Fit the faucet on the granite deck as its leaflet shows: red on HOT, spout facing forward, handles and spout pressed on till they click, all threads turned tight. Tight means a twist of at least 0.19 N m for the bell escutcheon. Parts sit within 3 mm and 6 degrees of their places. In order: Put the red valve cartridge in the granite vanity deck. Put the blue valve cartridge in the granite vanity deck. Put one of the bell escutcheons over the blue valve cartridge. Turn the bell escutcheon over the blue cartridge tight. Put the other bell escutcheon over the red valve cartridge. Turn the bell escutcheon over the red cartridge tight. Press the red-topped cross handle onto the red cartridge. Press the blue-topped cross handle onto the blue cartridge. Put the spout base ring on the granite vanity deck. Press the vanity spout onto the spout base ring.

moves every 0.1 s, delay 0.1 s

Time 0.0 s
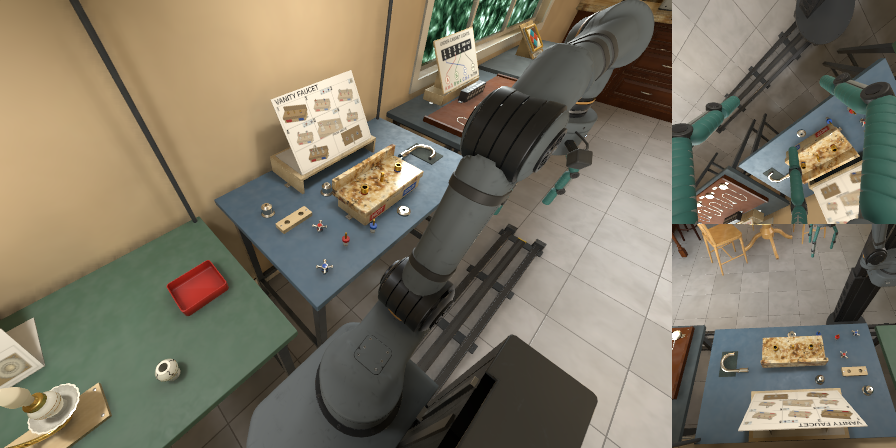C548 R596605365499600500428499431128e555545326

hold
B500497500
B500489500
B500478500
B500467500
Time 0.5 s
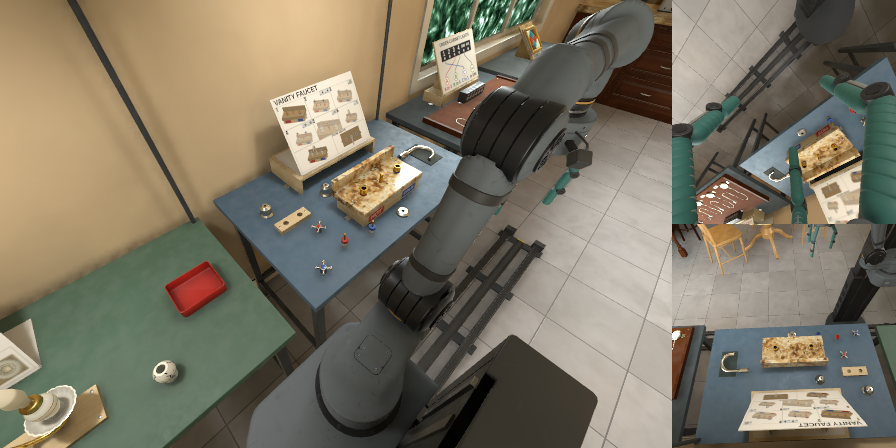C548 R597604365499600500428500431128e555545326

B500458500
B500450500
B500443499
B500439499
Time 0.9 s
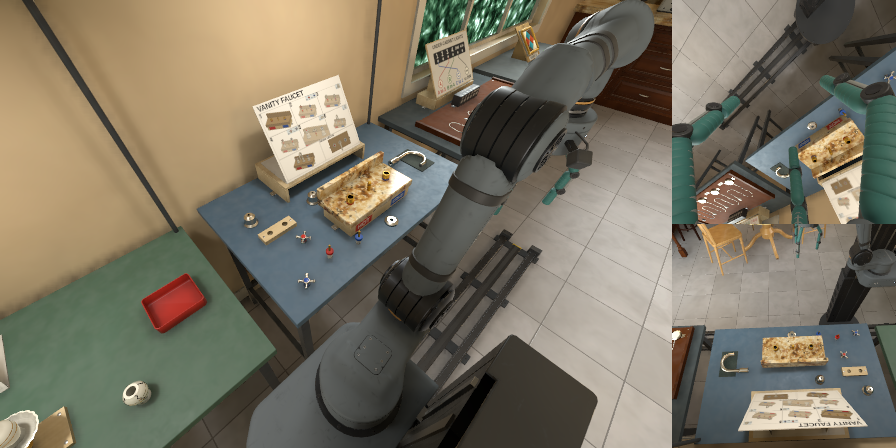C548 R596605365499600500428500431128e553545324

B500436500
B500435500
B500436500
B500439500
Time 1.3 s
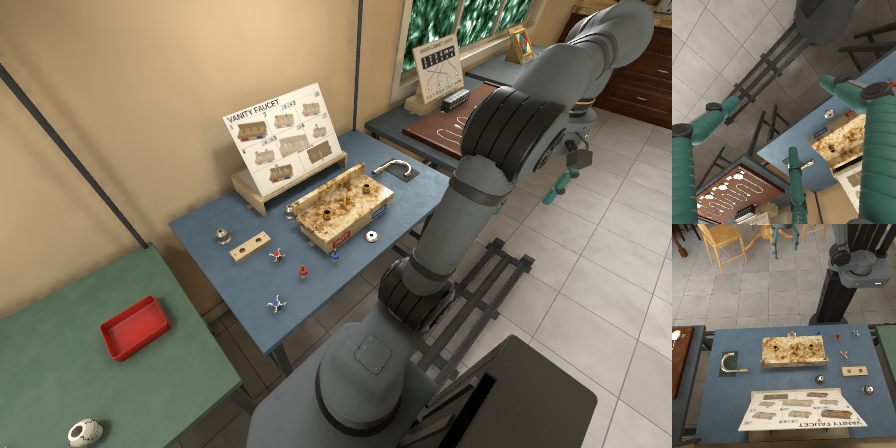C548 R596605365499600500428499431128e552545324

B500443500
B500449499
B500457499
B500466500
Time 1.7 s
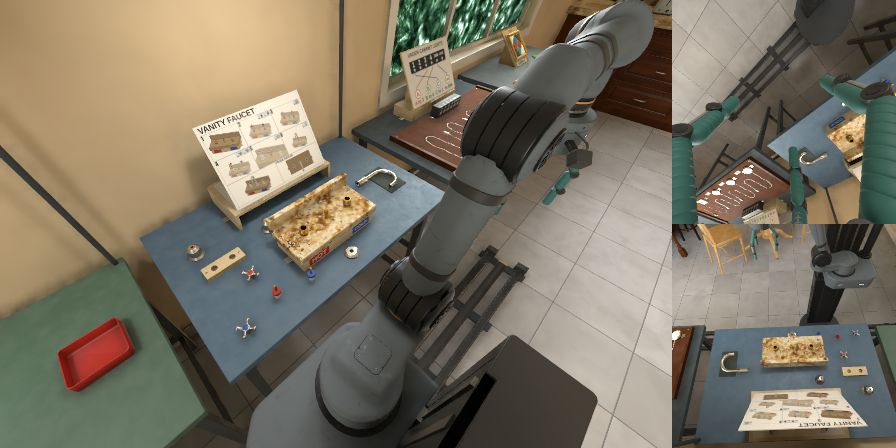C548 R596605364499600500428499431128e553545324

B500475500
B500486500
hold
hold
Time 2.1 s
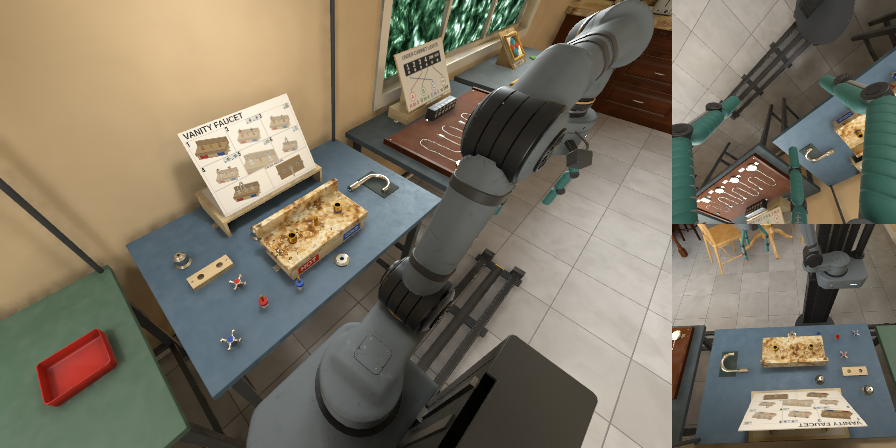C548 R596605364499600500428499431128e554545326

R490503498500500500460 B500500500
R482508498500500500460
R471513498500500500460
R461517497500500500460
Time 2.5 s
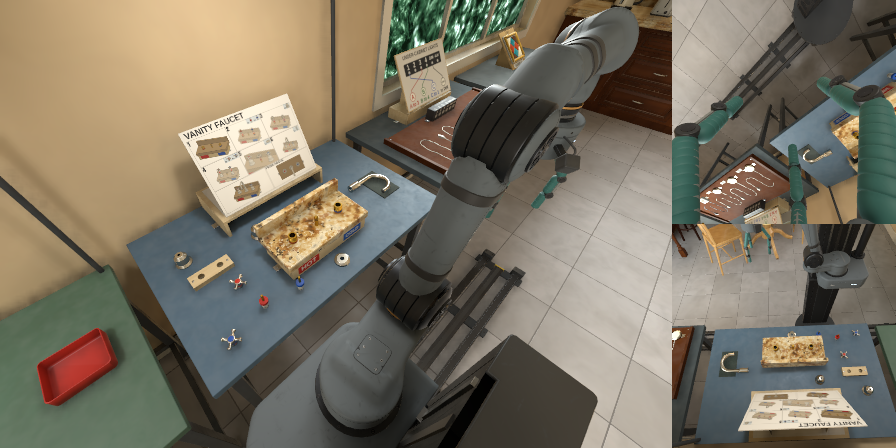C548 R591608364499600500428499431117e551544325

R454519495500500500460
R452520495500500500460
R452521495500500500460
R452521495499500500462
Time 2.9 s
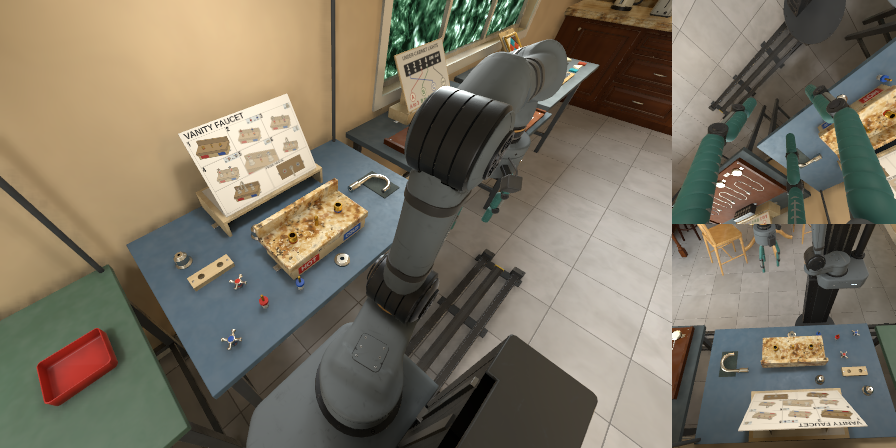C548 R571617362500600501428500431081e535542318

R452520495
R453520496
R459518496
R466515496
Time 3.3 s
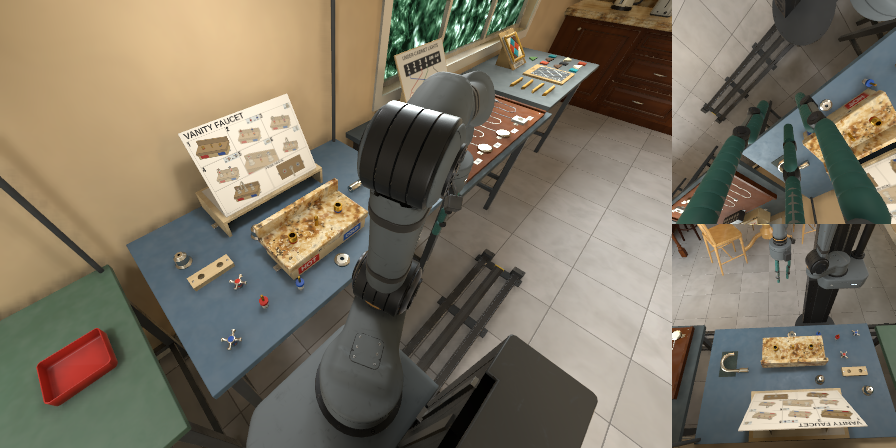C548 R550626359500600500428500431048e522542311

R469513497e474502496
R465515497e460501503
R458518496e457500502
R454520495500499500500e464499497
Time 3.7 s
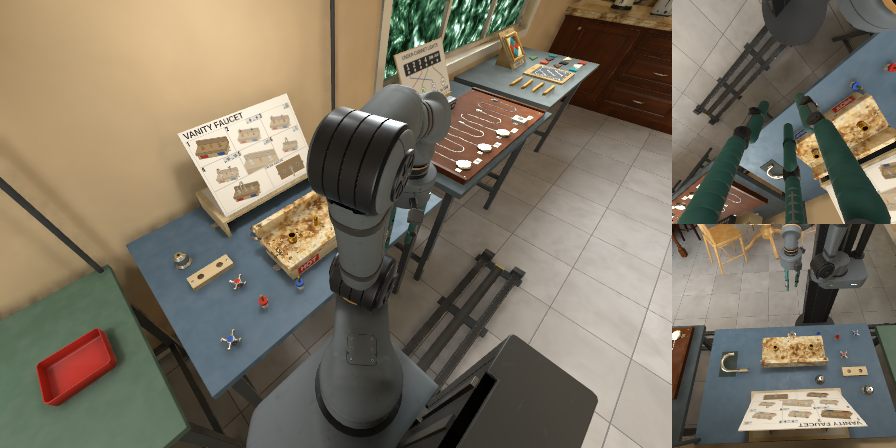C548 R535633358499600500427499431048e509543309

R454521495e470499493
R454521495e472499494
R451521496500500500500e473498496
R451521496e475497498
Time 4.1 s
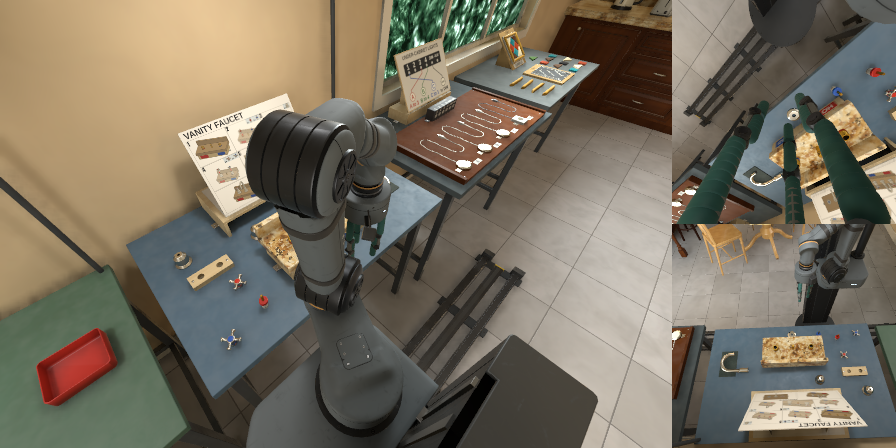C548 R514642355500600500428500431048e495542307

R451521495e477497500
R452521495e479498501
R451521495e479500503
R451521495e479502504
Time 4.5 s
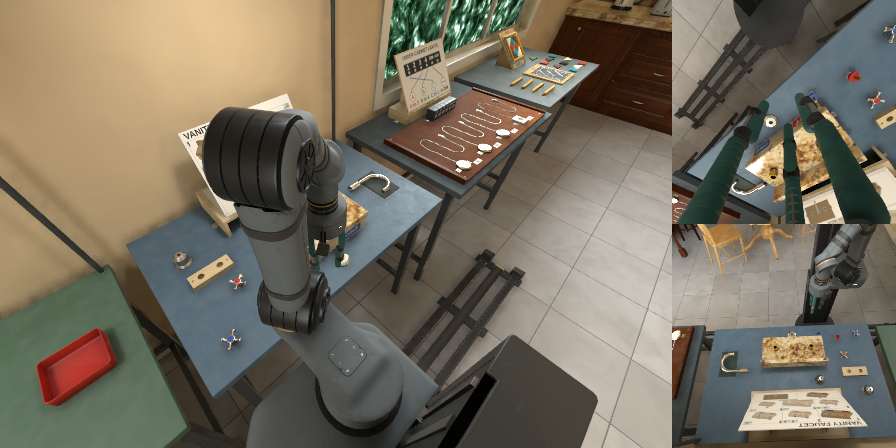C548 R493652353500600499428500431048e485541308

R451521495e479504505
R451522495e478507506
R451522496
R452522496
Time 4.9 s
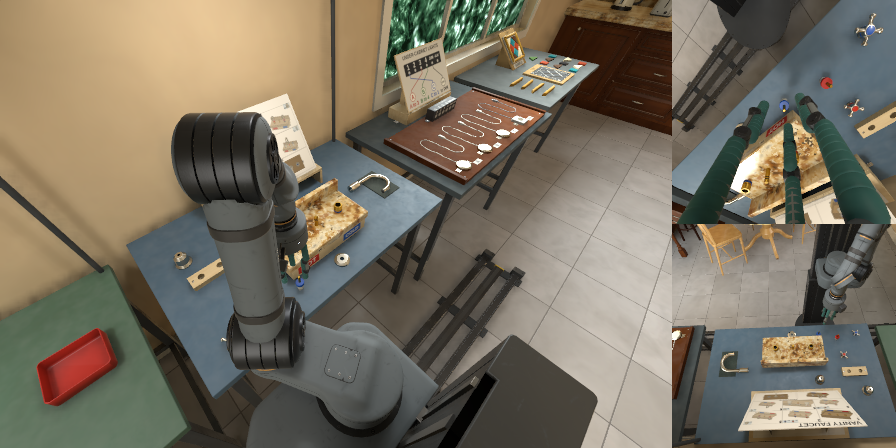C548 R472662350501600499428500431048e475544312

R453523496
R458522497
R465519497
R475515498
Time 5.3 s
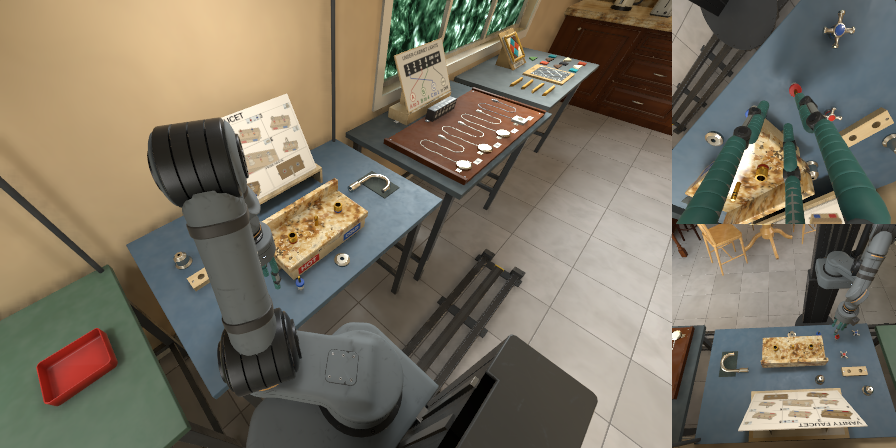C548 R453672348502600499428500431048e464549317

R485512499
R493507500501500502500
hold
hold
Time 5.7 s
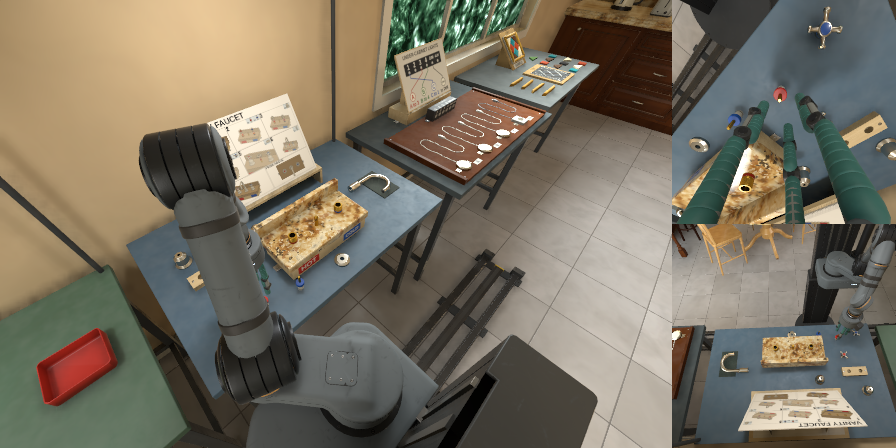C548 R447677347500600500427500431048e459552320

hold
R499500501
hold
R500500500
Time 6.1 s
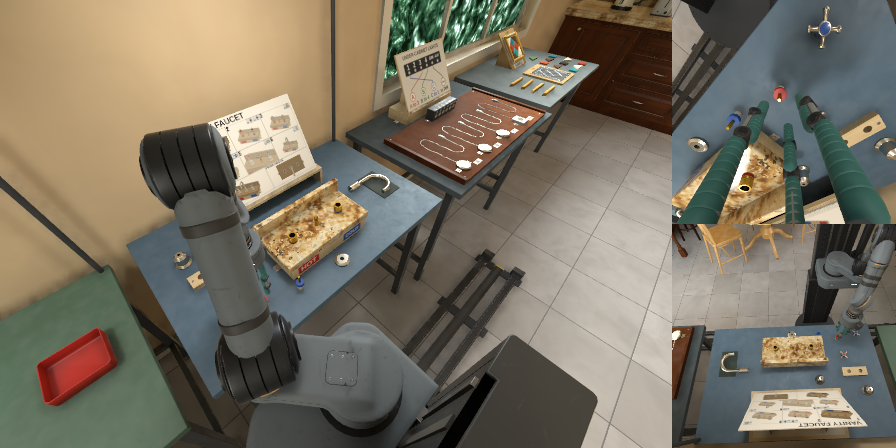C548 R447676347500600500428500431048e459552320

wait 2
R501504499
R502509498
R503516497
R504523496
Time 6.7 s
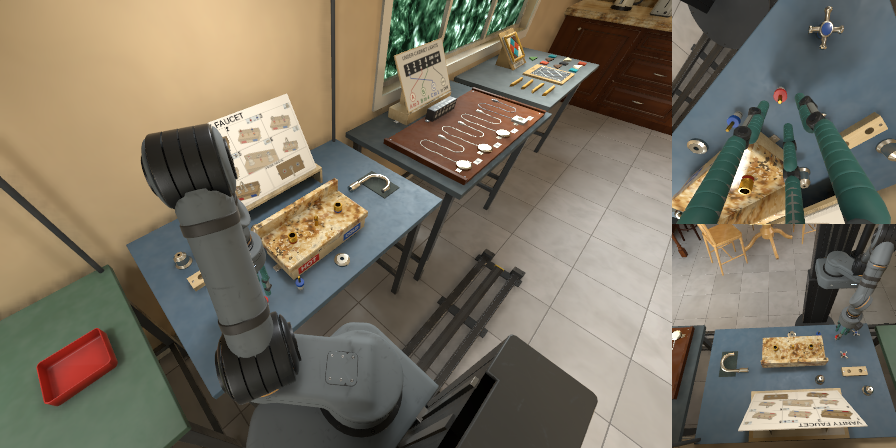C548 R448678347500600500428500431048e459553321

R504524496
R503521497
R501515499
R500510499
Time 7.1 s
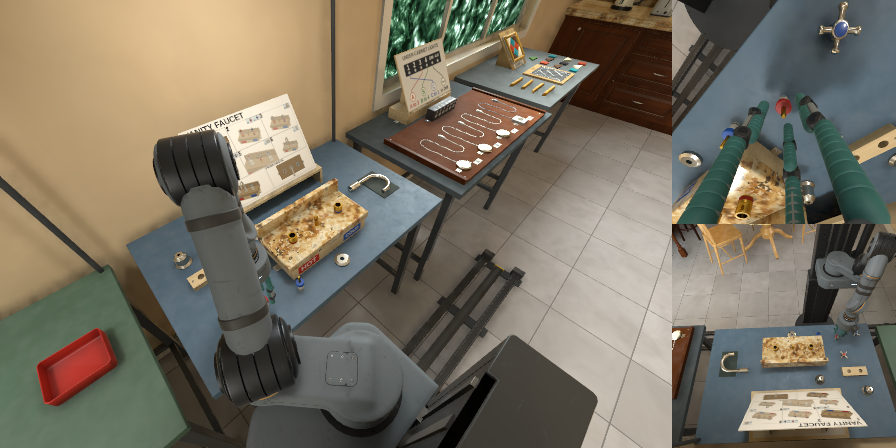C548 R449688345500600500428500431048e457559327

R500505500
R500501500
hold
hold
hold
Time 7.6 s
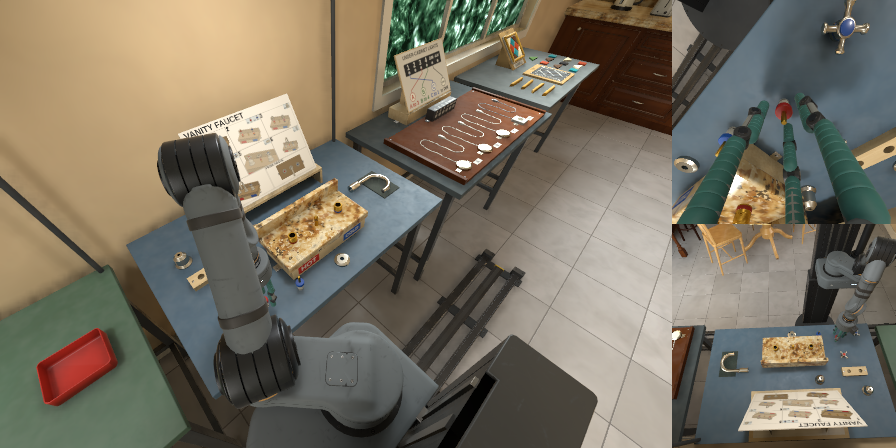C548 R449691345500600500428500431048e456561329

R500500500500500500469
hold
hold
hold
hold
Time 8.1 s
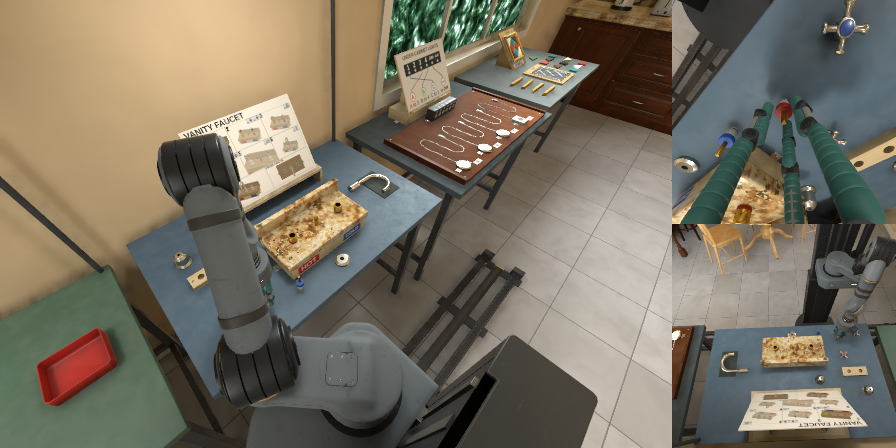C548 R449691345500600500428500431030e456561329

hold
hold
hold
hold
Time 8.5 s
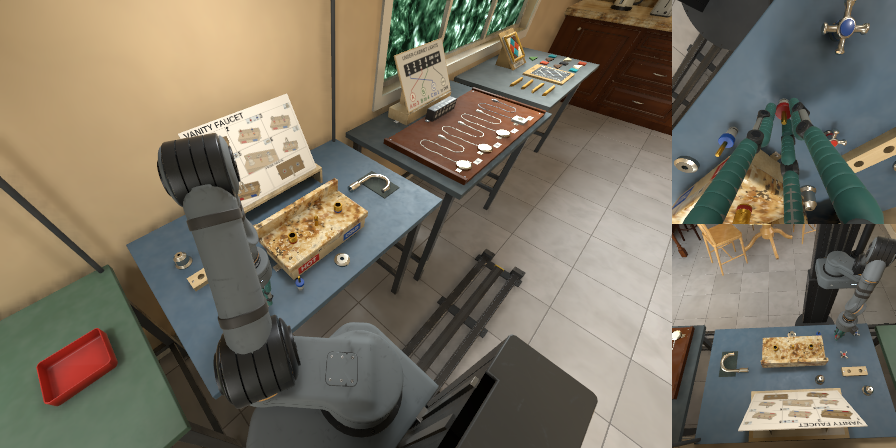C548 R449691345500600500428500431025e456561329

hold
R500498500
R501491501
R502483504
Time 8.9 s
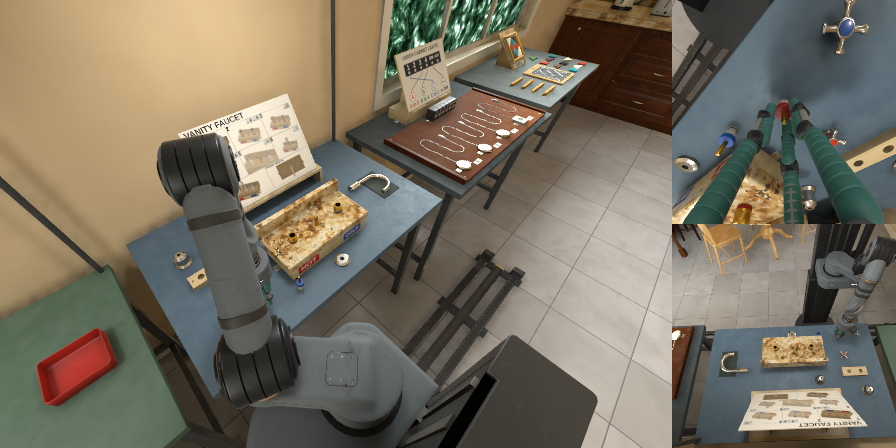C548 R449690345500600500428500431025e456561329

R505474512
R508467521
R512467529
R514470535500500499500
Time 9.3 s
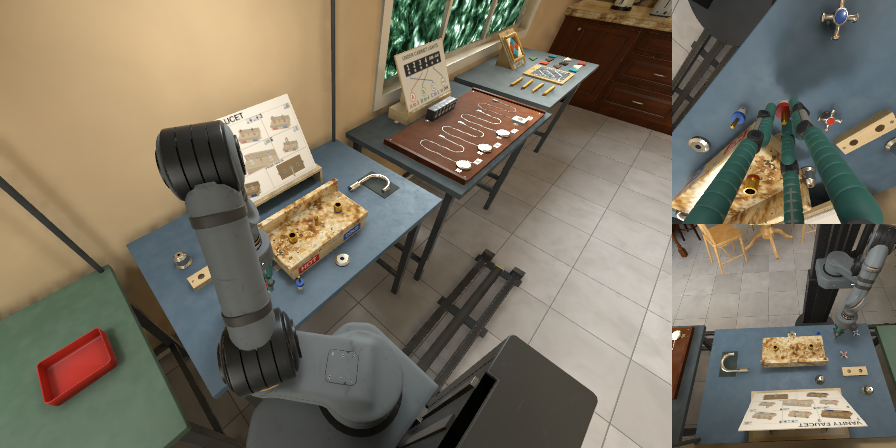C548 R452678352500600500428500431025e461554325

R515473539
R516475541
R517477542
R518480543
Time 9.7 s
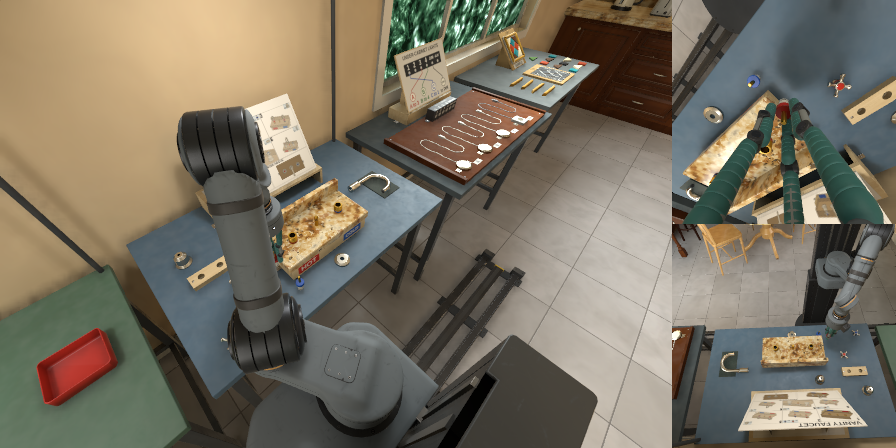C548 R458666369500600500428500431025e467551328

R517483542
R516487540
R514493535
R511500526
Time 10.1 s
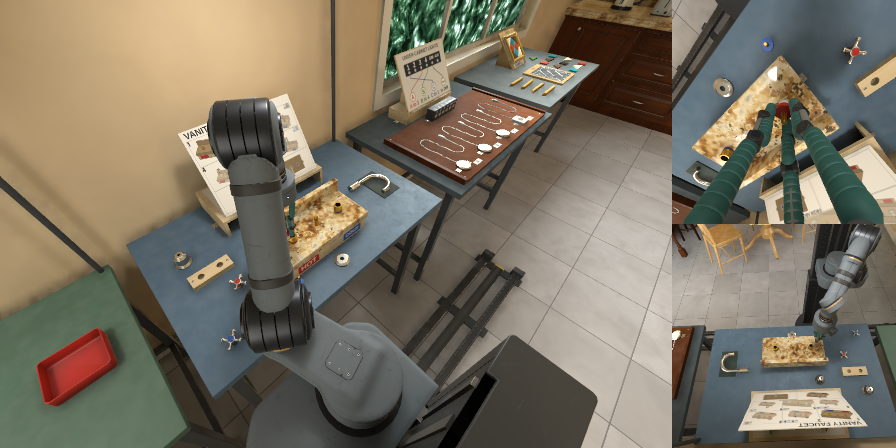C548 R465659387500600500428500431025e473552338

R506506516
R502508507
hold
hold
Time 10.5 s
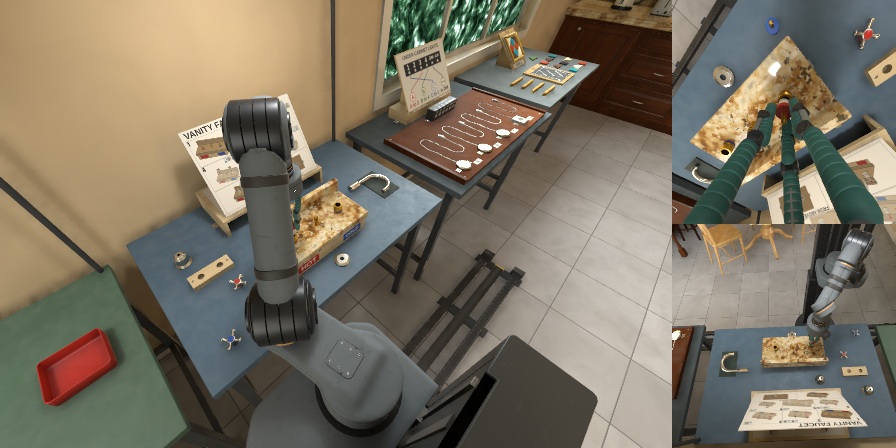C548 R468661393500600500428500431025e475555344

hold
hold
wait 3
R499500500
R498501500
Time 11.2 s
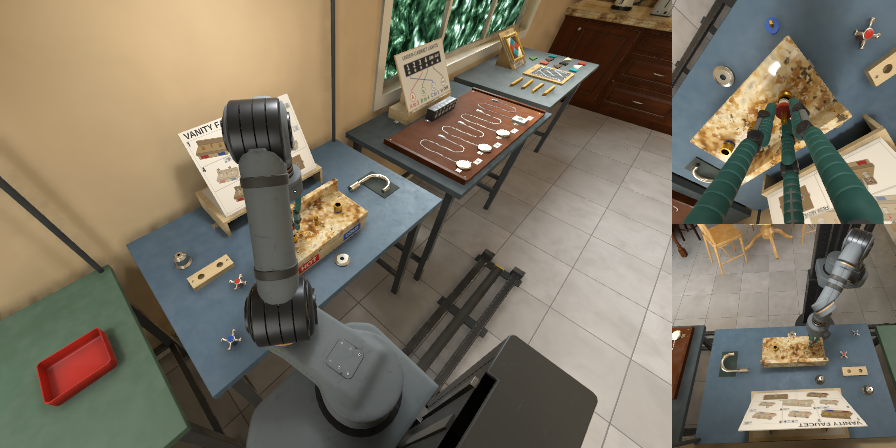C548 R467661393500600500428500431025e474555344

R497503500
R498504500
R500505500
R501506499
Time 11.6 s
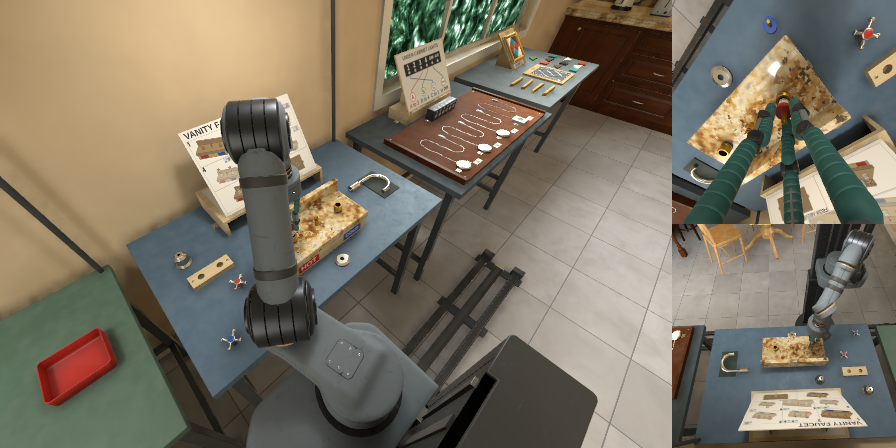C548 R467663393500600500428501431025e474555345

R500505500
R500505500
R500505500
R500500500
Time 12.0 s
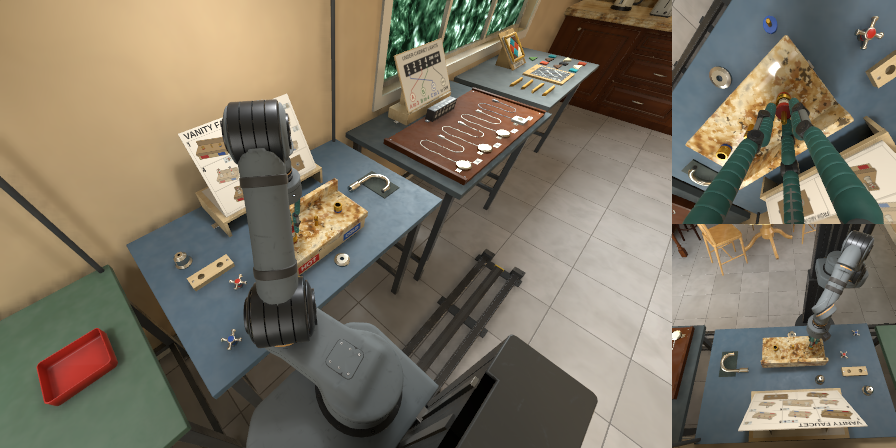C548 R467664393500600501428501431025e474556346

hold
hold
R500500500
hold
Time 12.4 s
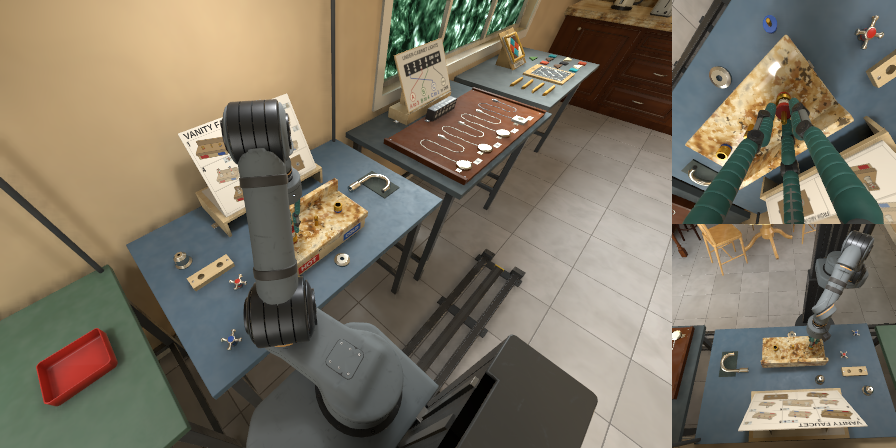C548 R467664393500600501428501431025e474556345

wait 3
R500501500
R500503500
R500505500499500500500
R500506499
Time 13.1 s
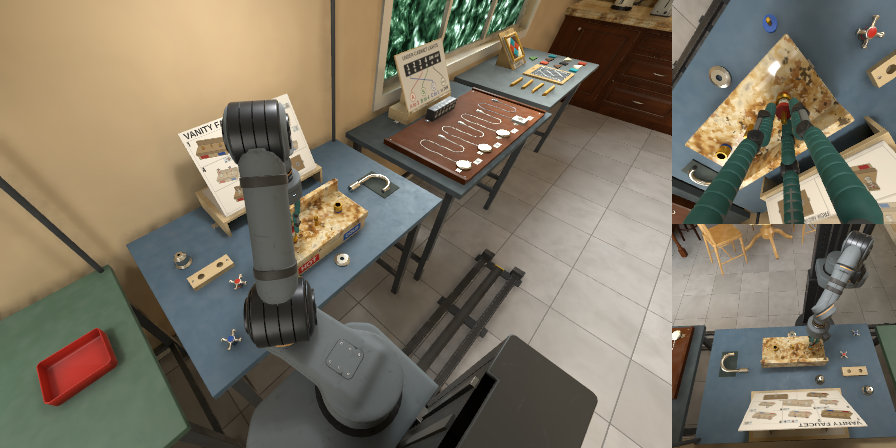C548 R467665393500600501428501431025e474556346

R500505499
R500505499
R500505499
R500505499
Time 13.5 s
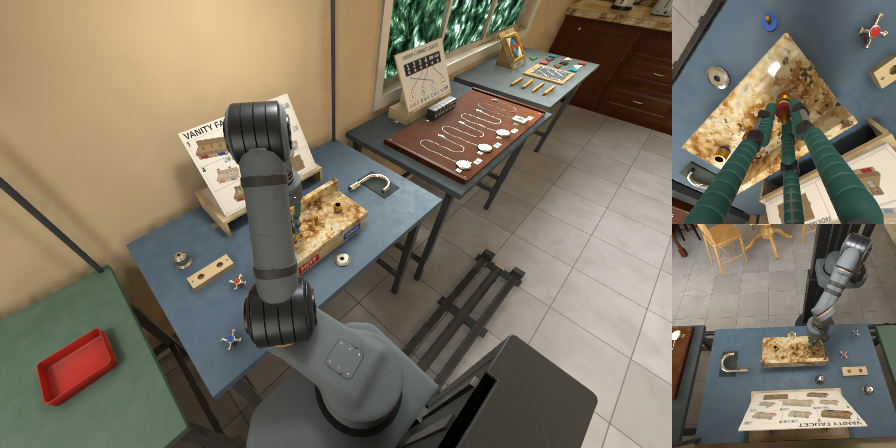C548 R467667393500600500428500431025e473557347

R500504499
R500504498
R500505498
R500506499
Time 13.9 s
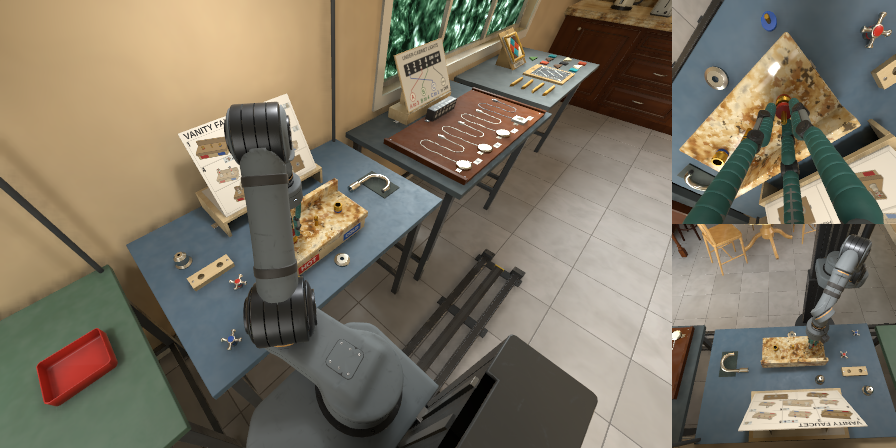C548 R467669393500600500428500431025e473558348

R500505499
R500503499
hold
R500501498
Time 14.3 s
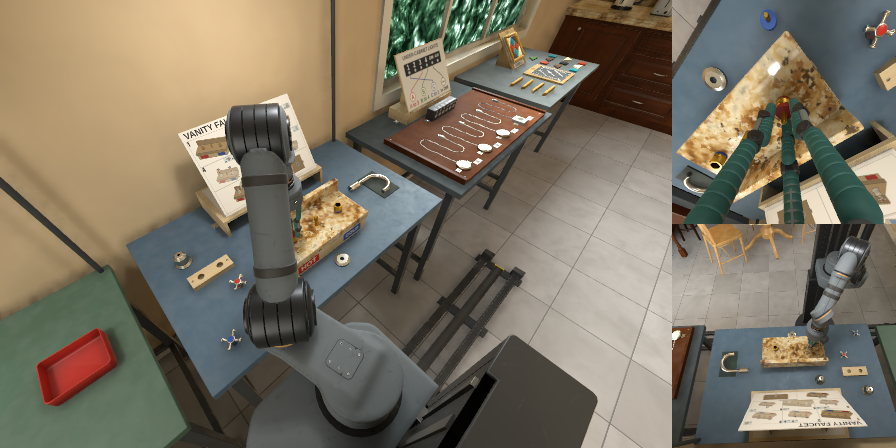C548 R467671393500600500428500431025e473559349

hold
R500500500500500500500
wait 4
R500500500500500500523
hold
hold
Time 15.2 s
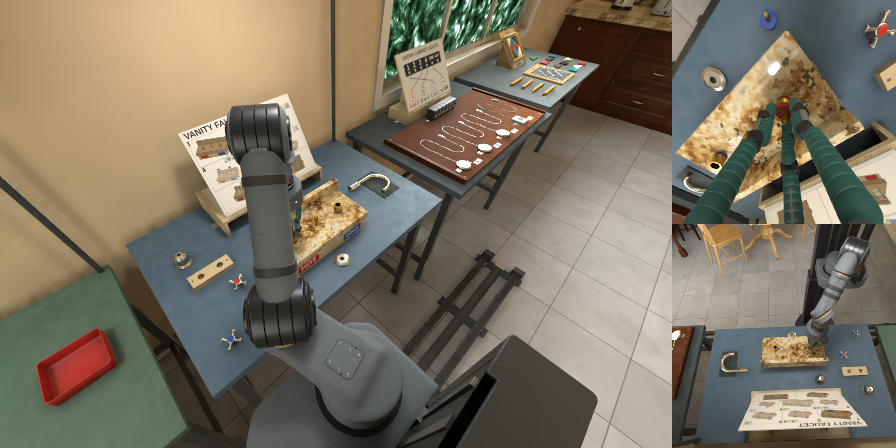C548 R467671393500600500428500431025e473559349

hold
hold
hold
R500496499
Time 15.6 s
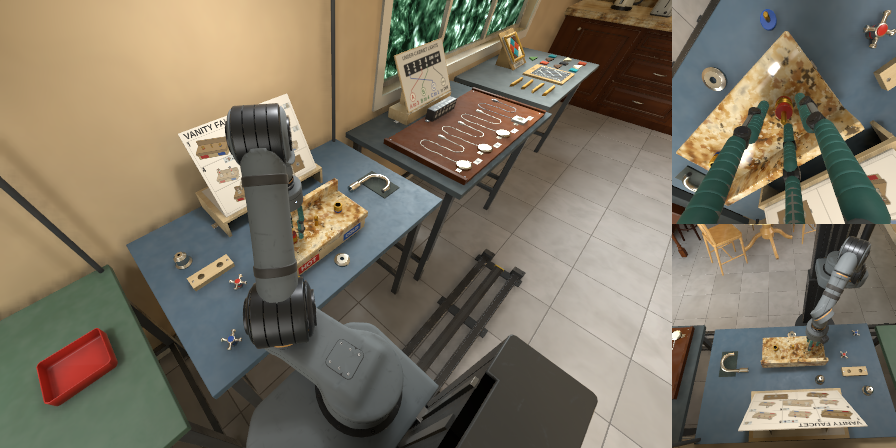C548 R467671393500600500428500431048e473559349

R500489499500501500500
R500479496500505500500
R501467493500512500500
R504468484500518500500
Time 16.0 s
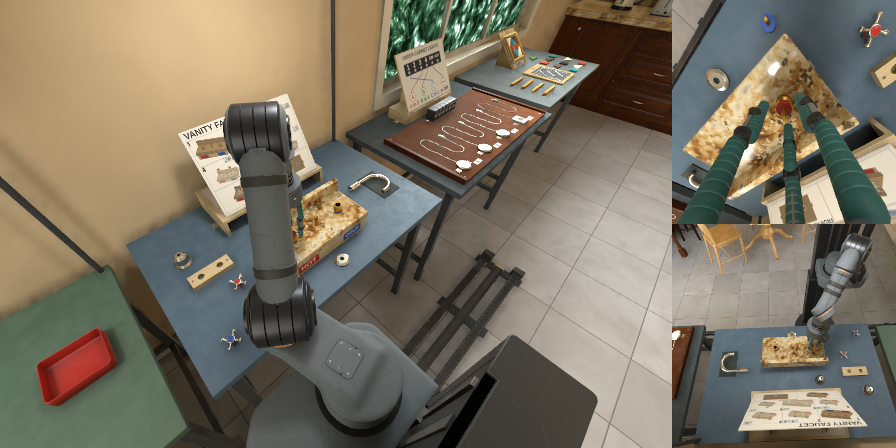C548 R467666392500600500426500433048e474557346

R508482470499521500500
R510501461499521500500
R510519460499521500500
R509529463499521500500
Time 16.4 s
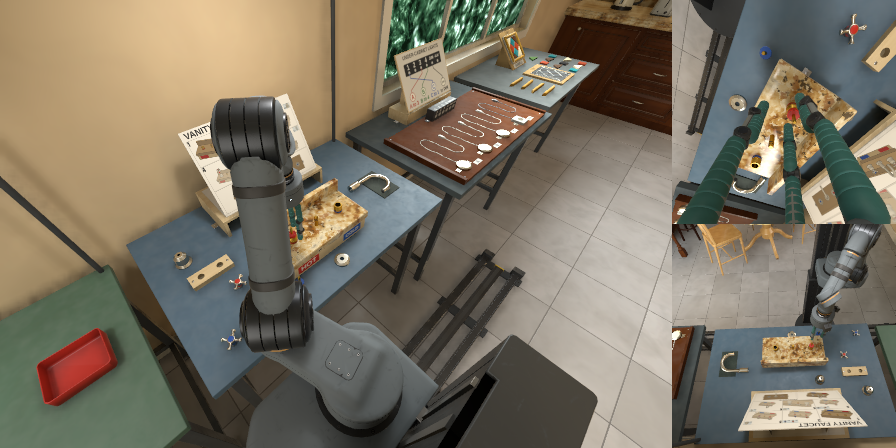C548 R470658381500600501409500458048e475550334

R508532466500520500500
R507530470500518500500
R505526476499515500500
R504520484499510500500
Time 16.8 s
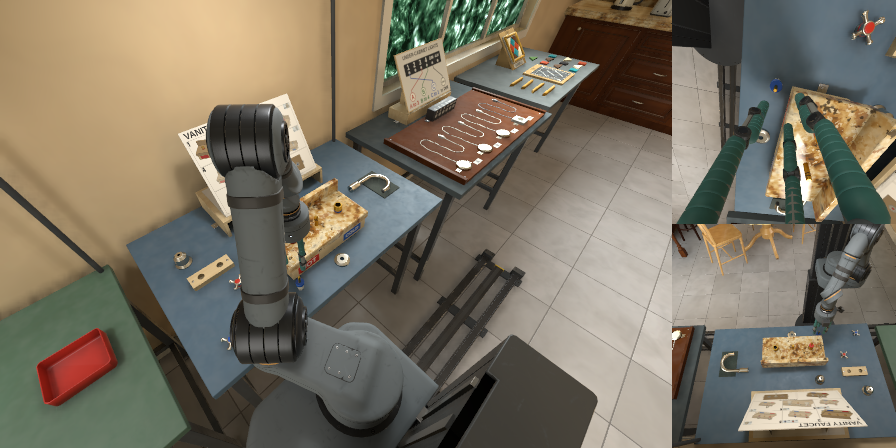C548 R474672366500600501401500488048e475551330

R502514492
R501509495
hold
hold
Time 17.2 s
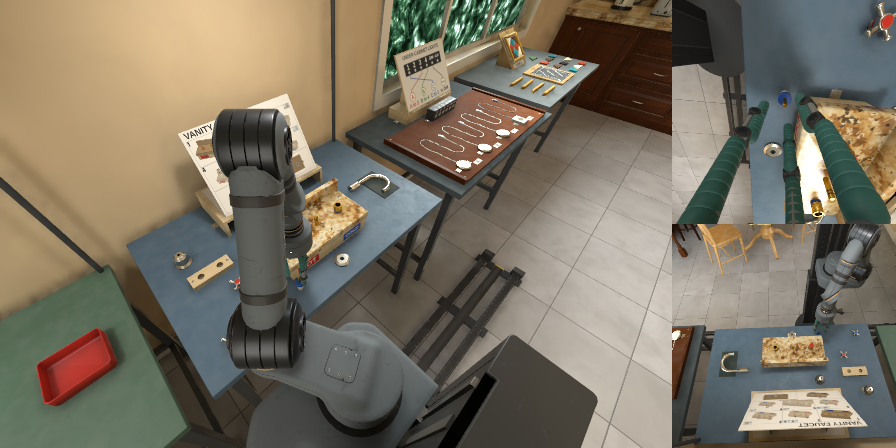C548 R475678361500600500400500497048e476553333

hold
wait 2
R499508501
R498516501
R498522501
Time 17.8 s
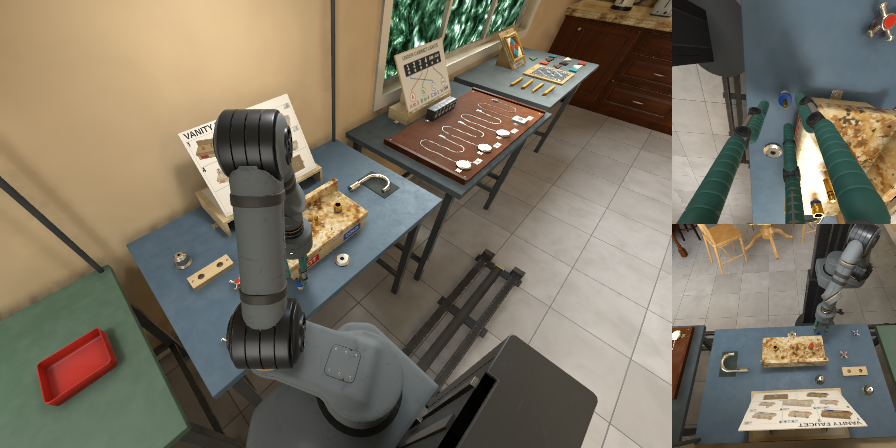C548 R475680361500600500400500497048e475554334

R499524500501500499500
R500520500
R500512500
R500505500
